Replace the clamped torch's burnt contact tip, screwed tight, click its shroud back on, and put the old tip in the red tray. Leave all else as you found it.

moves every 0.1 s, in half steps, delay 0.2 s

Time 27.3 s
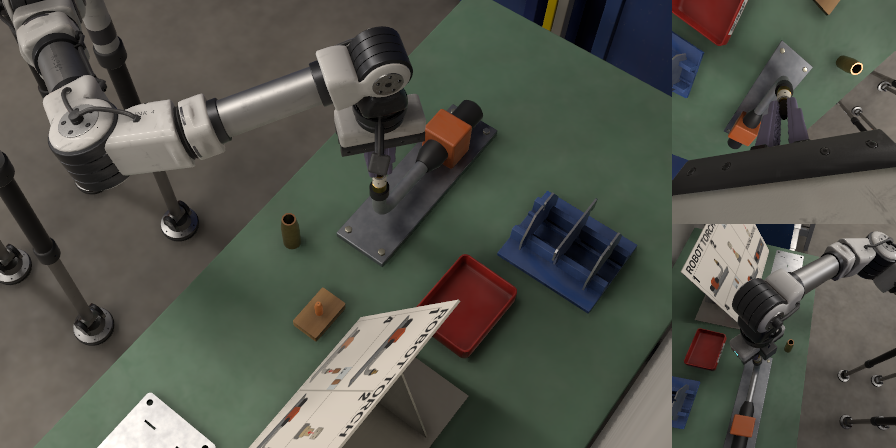C560 R507777431500600500405500470010e419738415

R498498501500390500500
R498498501500390500500
R498498501502398499515
R498498501502436499512
hold
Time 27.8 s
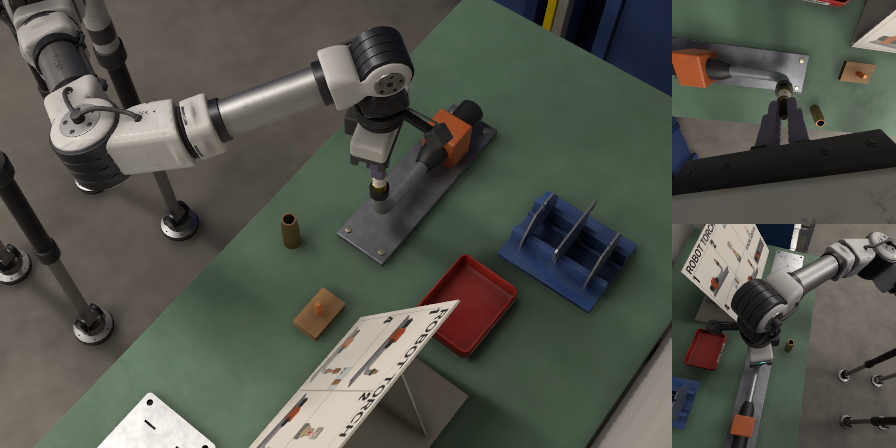C560 R508777431499600500477500403010e420738415

R497498500500496500500
hold
hold
hold
hold
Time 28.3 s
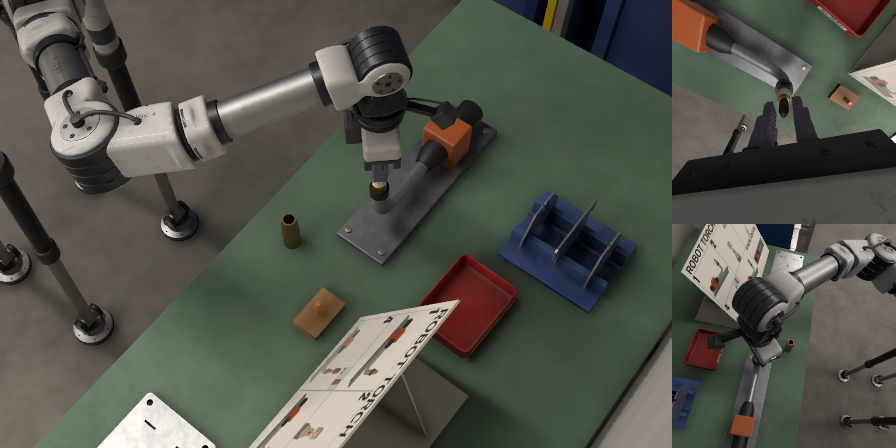C560 R507776431500600500506500400022e419739415

hold
R501500502500546500500
R501500502500592500500
R501500502500610500500
R502502499500610500500
R502500499500610500500
R500500500501610502500
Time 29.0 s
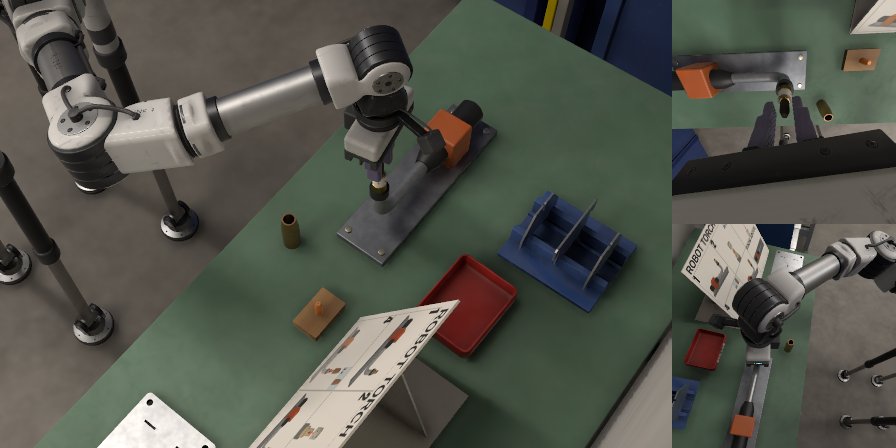C560 R507777432500600500444500417022e419737415

R500500500501610502500
R500500500500610500500
R500500500500610500500
R500500500500610500500
R500500500500608500500
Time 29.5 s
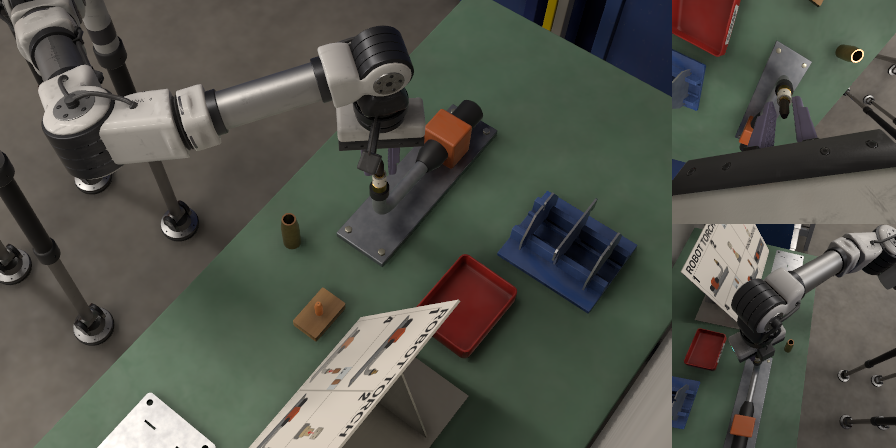C560 R508777431500600500400500506022e418733416

R500502500500608500500
R500500500500610500500
R500500500502610499500
R500500500500610500500
R500500500501610502500e501496502
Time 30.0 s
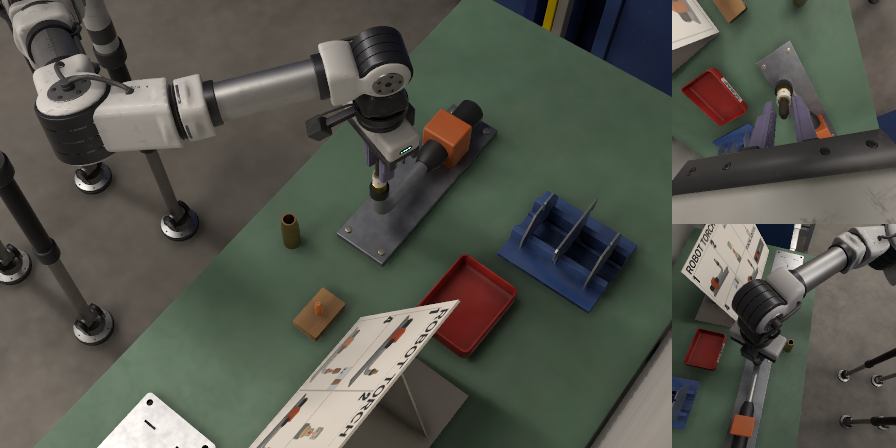C560 R508777431500600500454500589022e417727417

R501498502500610500500
R500500500500610500500e498490504
R500500500500608500500e502506499
R500500500501610502500
R500502500501610502500e500492503
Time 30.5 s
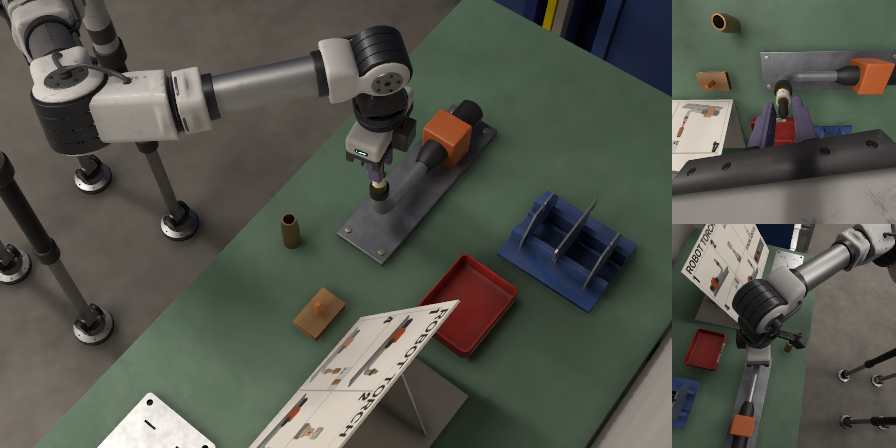C560 R508777431500600500553500585022e417724418

R500500500500610500500e500506497
R500500500500610500500
R500500500501602502500e500492503
R500498500500562500500
R500500500500522500500
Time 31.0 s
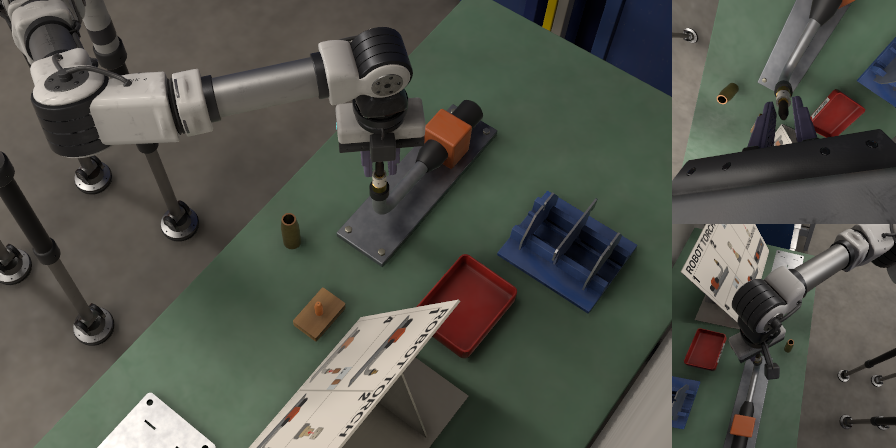C560 R508777431500600500600500498022e417725418

R500502500
R500500500500500500478
hold
R500500500
hold
hold
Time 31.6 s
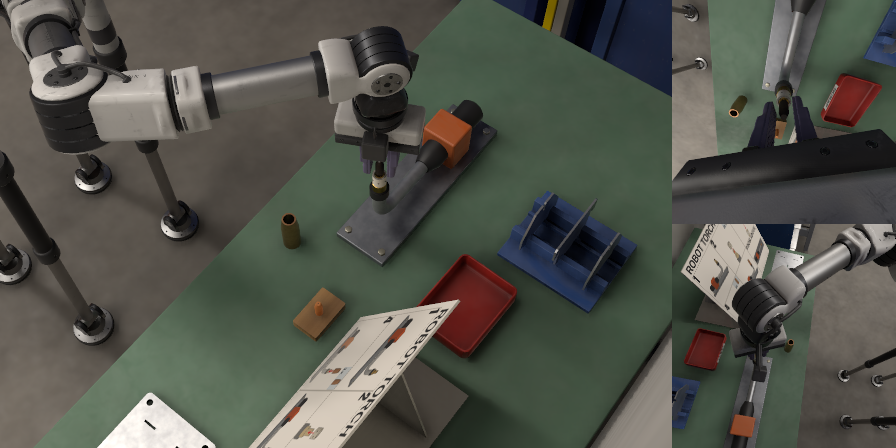C560 R508777431500600500598500479022e417723418

hold
hold
hold
R500500500500454500500
R500500500500408500500
R500500500500392500500
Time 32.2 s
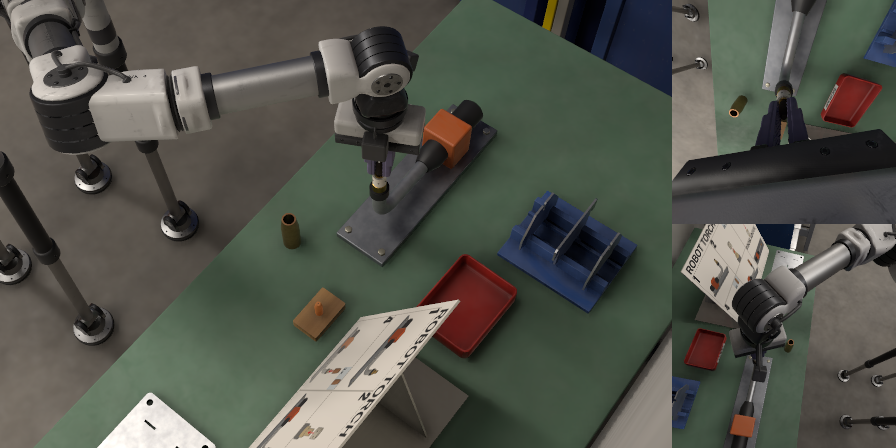C560 R508777431500600500599500484010e417724418

R500500500499390498500
R500500500500390497500
R500500500500390497500
R501500502499390498500
R501500502500390497500
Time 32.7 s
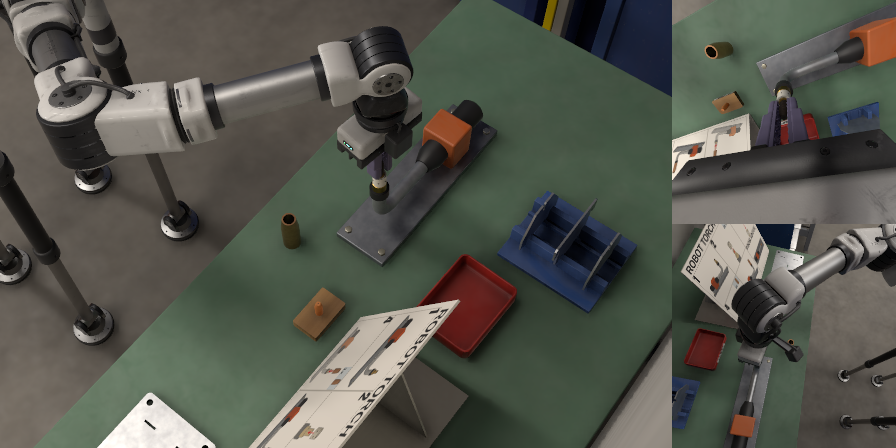C560 R507777431500600500565500576010e418729417

R501500502502390499500
R501498502500390500500
R501498502500390497500
R501498502500390497500
R501498502502390499500
